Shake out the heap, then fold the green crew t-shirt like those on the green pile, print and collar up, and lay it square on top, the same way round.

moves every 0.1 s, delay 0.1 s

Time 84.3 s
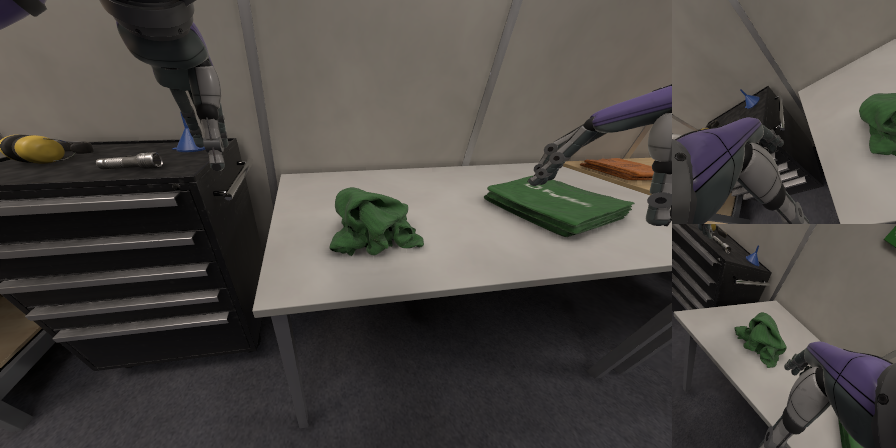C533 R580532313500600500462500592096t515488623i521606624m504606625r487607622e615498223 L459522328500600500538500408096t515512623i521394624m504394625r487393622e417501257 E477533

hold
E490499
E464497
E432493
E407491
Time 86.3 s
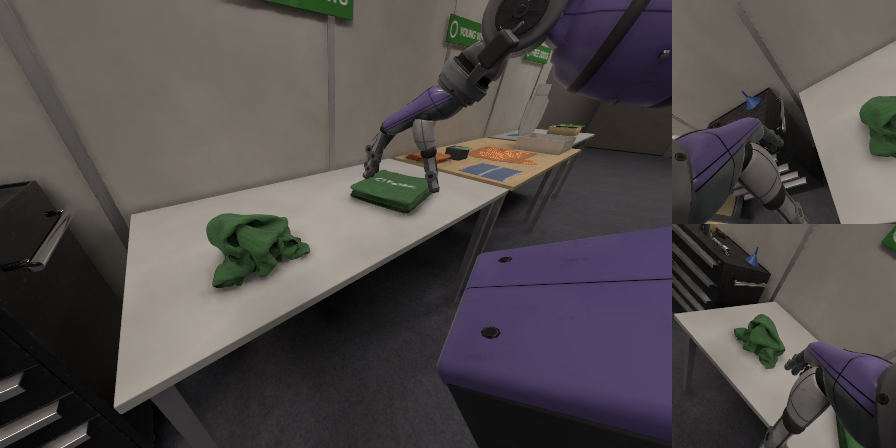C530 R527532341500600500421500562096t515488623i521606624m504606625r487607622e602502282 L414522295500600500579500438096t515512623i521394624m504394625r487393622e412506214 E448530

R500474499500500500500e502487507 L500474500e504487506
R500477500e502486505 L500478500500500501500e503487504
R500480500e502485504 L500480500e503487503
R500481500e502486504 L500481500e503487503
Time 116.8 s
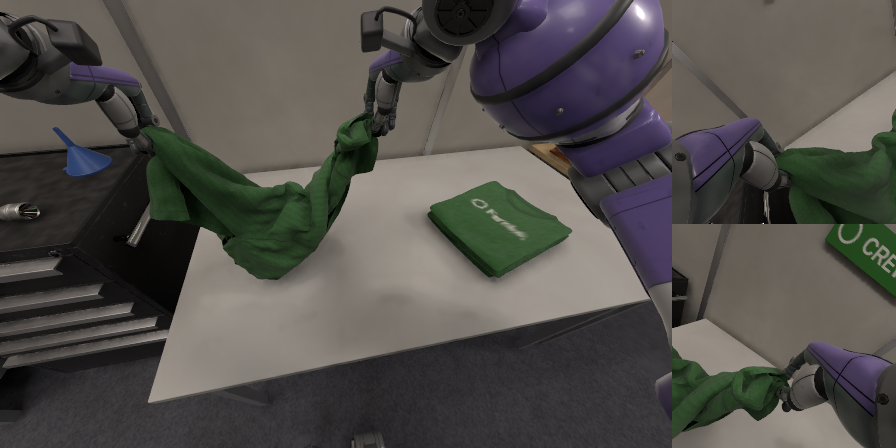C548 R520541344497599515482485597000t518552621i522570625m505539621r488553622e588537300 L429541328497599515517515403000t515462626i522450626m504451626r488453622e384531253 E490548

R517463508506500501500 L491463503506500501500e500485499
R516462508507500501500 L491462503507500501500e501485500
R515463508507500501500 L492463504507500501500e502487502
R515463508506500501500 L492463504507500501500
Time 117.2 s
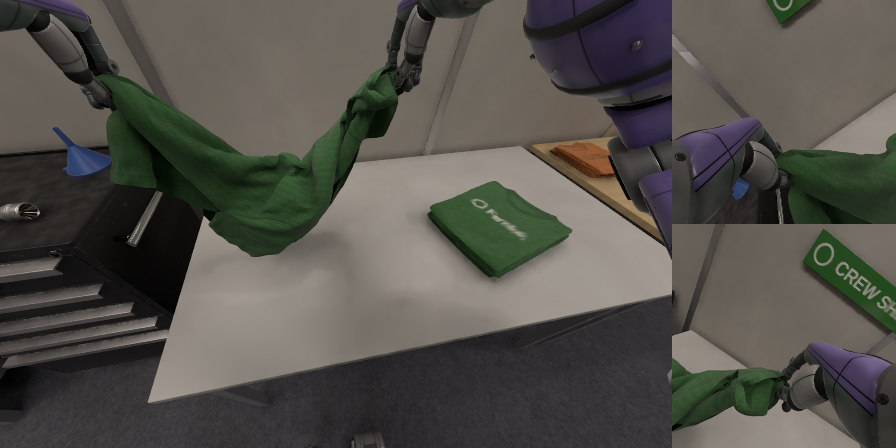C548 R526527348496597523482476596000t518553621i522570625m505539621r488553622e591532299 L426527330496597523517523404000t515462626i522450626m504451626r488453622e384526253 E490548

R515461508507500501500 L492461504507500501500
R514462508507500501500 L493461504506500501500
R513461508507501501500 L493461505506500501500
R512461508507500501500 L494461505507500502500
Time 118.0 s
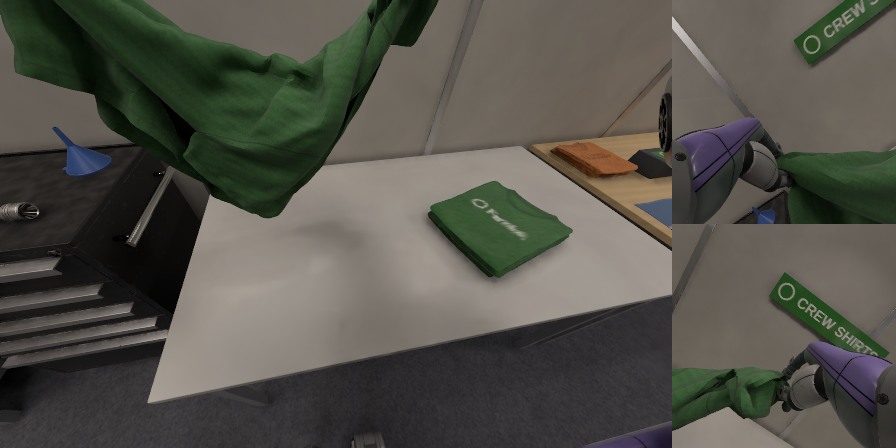C548 R537495355493591540483460590000t518553621i522570625m505538620r488553622e589519298 L420495334493591540516541410000t515462625i522450626m504451626r488453622e388515258 E490548

hold
hold
hold
hold
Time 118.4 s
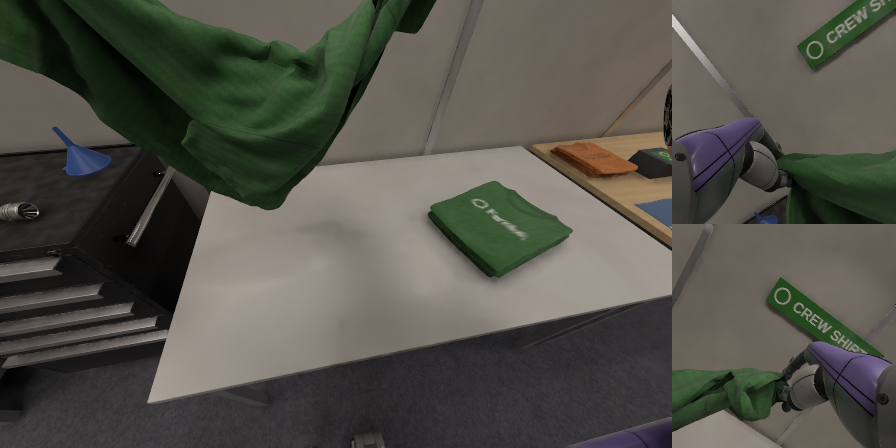C548 R538492355492591542484458589000t518553621i522570625m505538620r488553622e589518298 L420492335493591542516542411000t515462625i522450626m504451626r488453622e389514258 E490548

hold
hold
E507489
E521467
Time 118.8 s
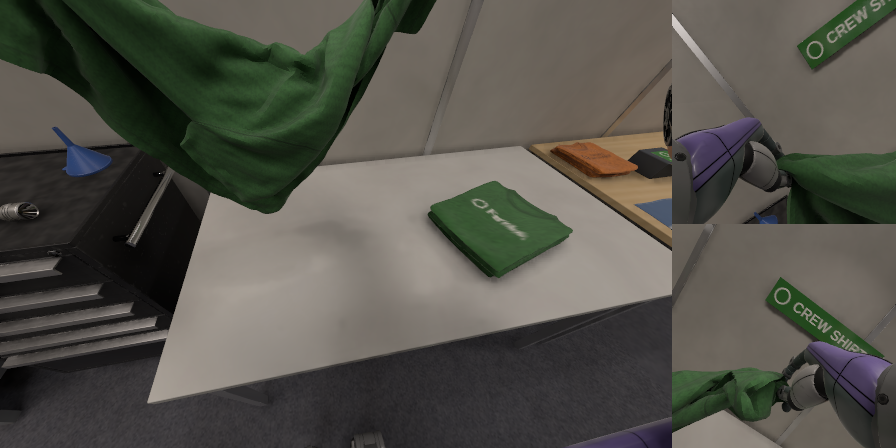C548 R538492355492591542484458589000t518553621i522570625m505538620r488553622e589518298 L420492335493590542516543411000t515462625i522450626m504451626r488453622e389514258 E490548

E535444
E540436
E531450
hold
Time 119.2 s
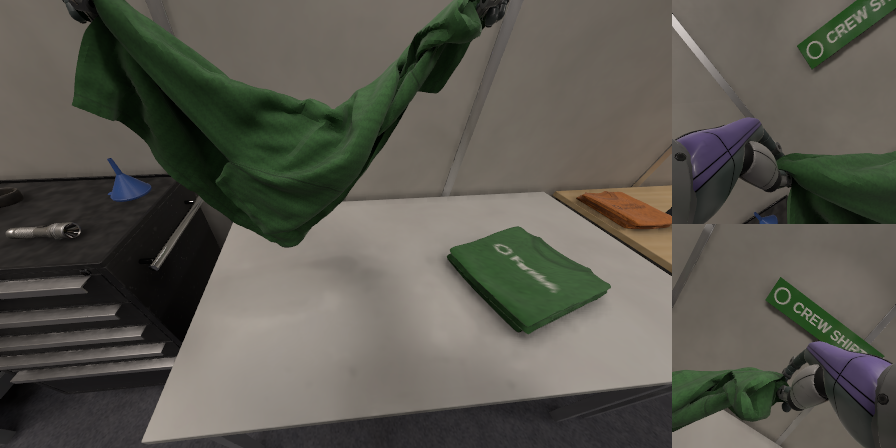C537 R552496349497591542494458590000t518553621i522570625m505538620r488553622e597522286 L432496341498591542506543410000t515462625i522450626m504451626r488453622e393518269 E496538

hold
hold
hold
hold
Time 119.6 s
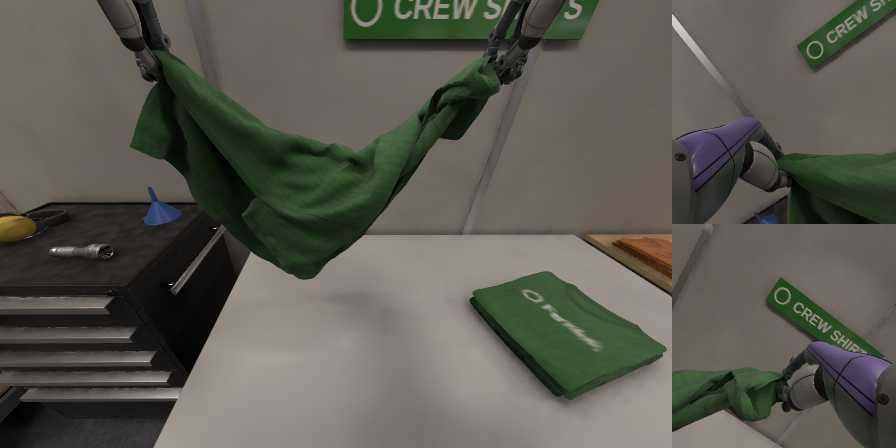C532 R559498345500591542499458591000t518553620i522570625m505538620r488553622e600524279 L439499344500591543500543409000t515462625i522450626m504451626r488453622e396520274 E500532

hold
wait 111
R496492501502500500500 L500510500e495502495
R492483503504500500500 L501522500
R487475504507500500500 L502534499
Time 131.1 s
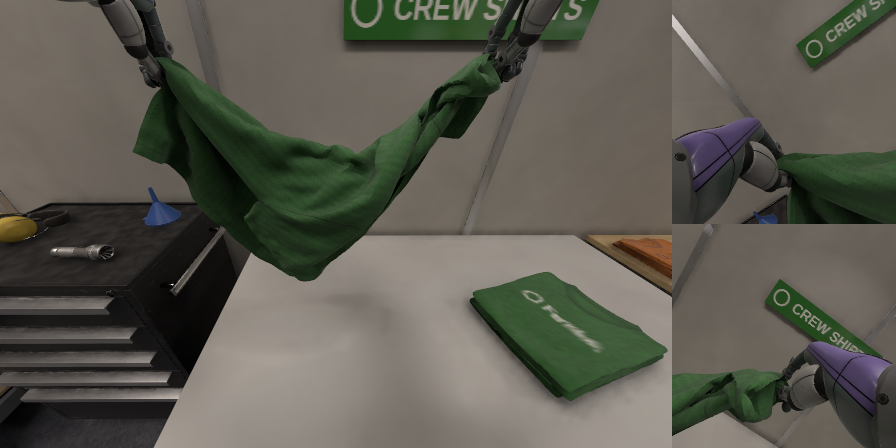C532 R557495345500589545499455589000t518554620i522571625m505538620r488553622e598522280 L440503345500590543500543410000t515462625i522450626m504451626r488453622e393522273 E500532

R484471504509500500500 L503541499
R482467504509500500500 L505544498
R482467504509500500500 L506545497
R481468504510500500500 L506545496
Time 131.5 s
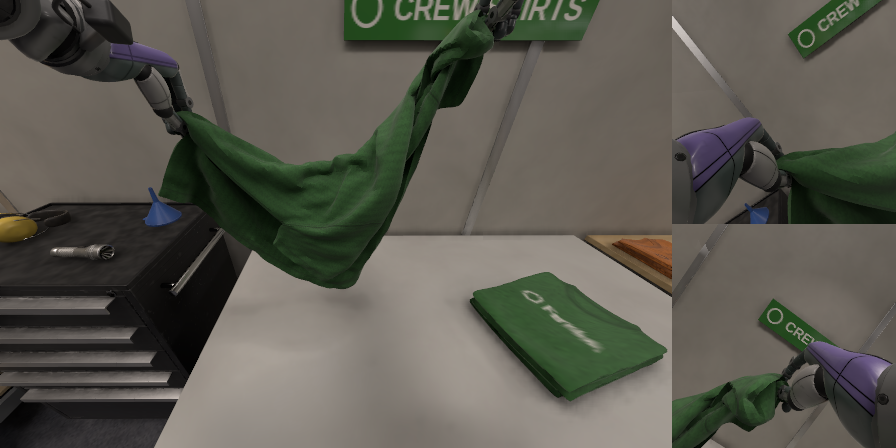C532 R551484347500584554499446584000t518554620i522571625m505538620r488553622e594518283 L441519344500590543500543410000t515462625i522450626m504451626r488453622e390529270 E500532

R480470503510500500500e487484503 L506545496
R480471503510500500500 L506545496e492515488
R481472502509500500500 L506543496e493514489
R480473502509500500500 L507542496e495514491
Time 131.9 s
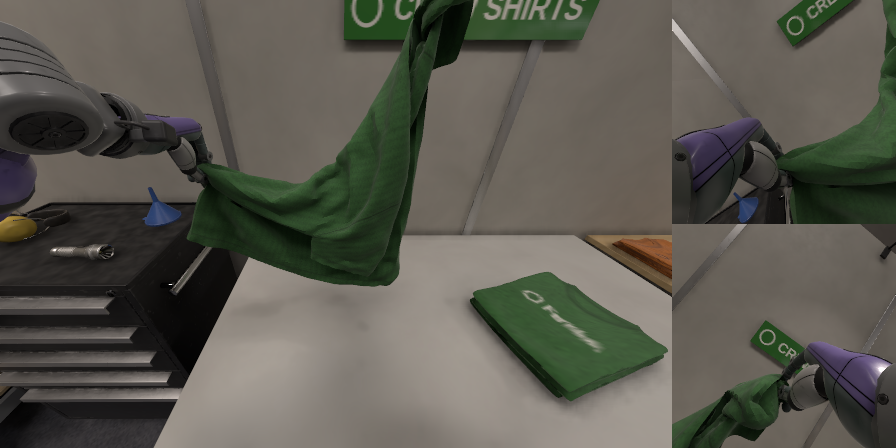C532 R543470349500576565499435576000t518554620i522571626m505538620r488553622e587511284 L444538342500590543500543410000t515462625i522450626m504451626r488453622e386537265 E500532

R479474503509500500500 L508544495e496515492
R478474502509500501500 L509544494
R478475501508500501500 L509543493
R477474501509500500500 L510544492
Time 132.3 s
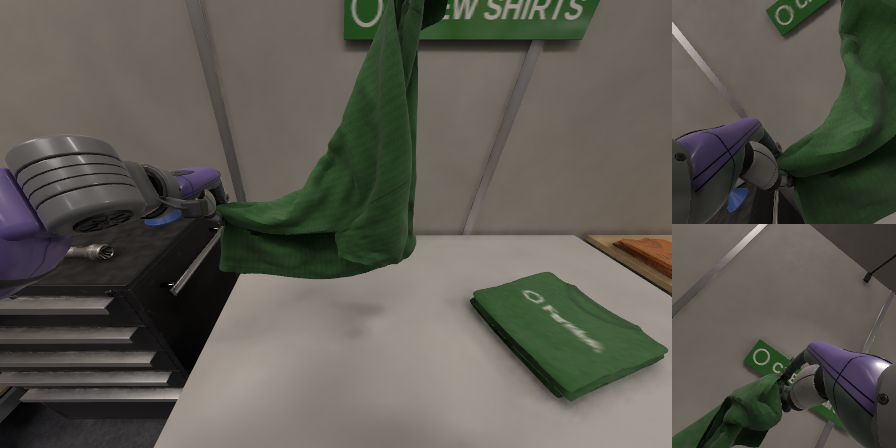C532 R533457351500566575500425566000t517554620i522571626m505538620r488553622e578503286 L448559340500590543500543410000t515462625i522450626m504451626r488453622e384546260 E500532

R477475501509500500500 L510543492
R476476501509500500500 L512544491
R477479501508500500500t502519488 L512540491
R481483501507500500500 L510533492e503512500
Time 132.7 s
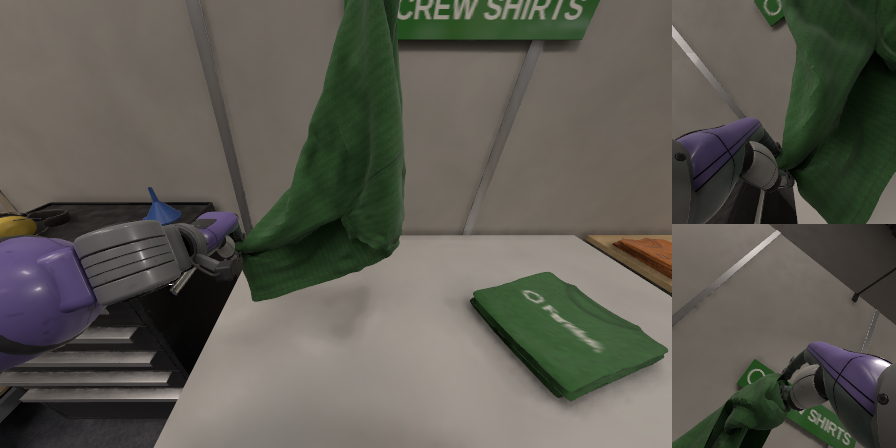C532 R523447352500557582499418557000t517555620i522571626m505538620r488553622e569498287 L453577336500590543500543410000t515462625i522450626m504451626r488453622e385554259 E500532

R487488500505500500500 L506523495
R494493500503500500500 L503511497
hold
L500501500
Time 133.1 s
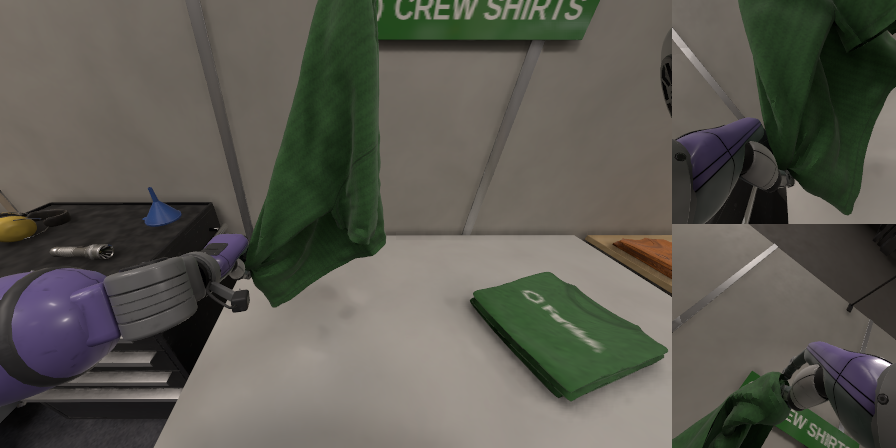C532 R519443352500553585499415553000t518555620i522571626m505538620r488553622e566497287 L454583334500590543500543410000t515462625i522450626m504451626r488453622e385556259 E500532

hold
hold
hold
hold
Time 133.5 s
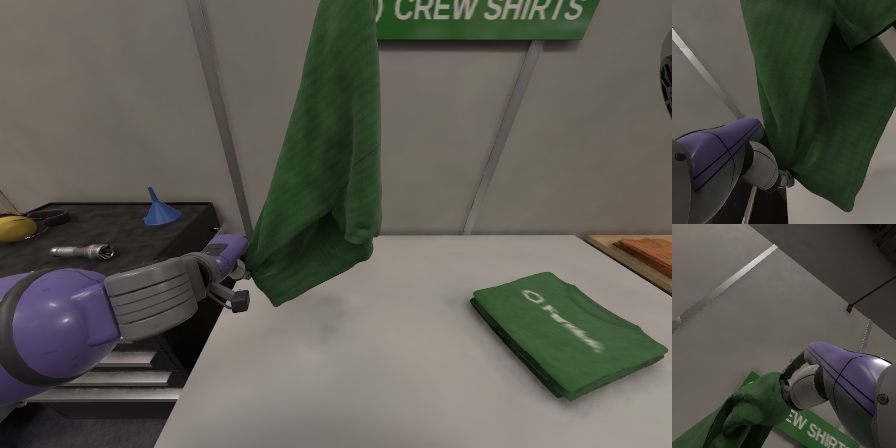C532 R519443352500553585499415553000t518555620i522571626m505538620r488553622e566497287 L454584334500591542500542409000t515462625i522450626m504451626r488453622e385556259 E500532

hold
hold
hold
hold
